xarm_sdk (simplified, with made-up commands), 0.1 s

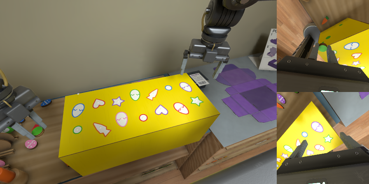R 439 -366 349, 0 0 -100, -49 -87 0, 110. L 395 197 315, -12 -11 -99, 71 -71 -1, 27. Base. Head -18 47. Camera 127 -25 673, 65 -21 -73, -31 -95 0
right.set_servo_cartesian([438.6, -365.8, 349.1, 179.9, 0.0, -29.2])
right.set_gripper_position(850)
left.set_servo_cartesian([395.2, 196.9, 315.0, -179.7, 9.5, 44.9])
left.set_gripper_position(208)
base.move(0.0, 0.0, 0.0)
head.move(-18.1, 46.8)

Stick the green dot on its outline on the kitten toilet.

right.set_servo_cartesian([438.2, -365.9, 349.2, 180.0, 0.1, -29.2])
left.set_servo_cartesian([397.8, 130.8, 314.0, -180.0, 9.9, 33.1])
left.set_gripper_position(178)
